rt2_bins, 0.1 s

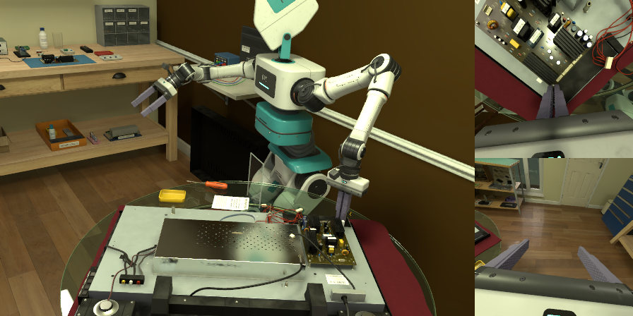R 648 -158 266, 81 11 -57, 13 -99 0, 128. L 98 604 94, 0 0 -100, 49 -87 0, 5. Base. Camera 923 1664 888, -34 -84 -42, -94 35 6

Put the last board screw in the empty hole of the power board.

0 128 128 128 128 128 128 0 128 129 128 128 128 115 255 128 128 128
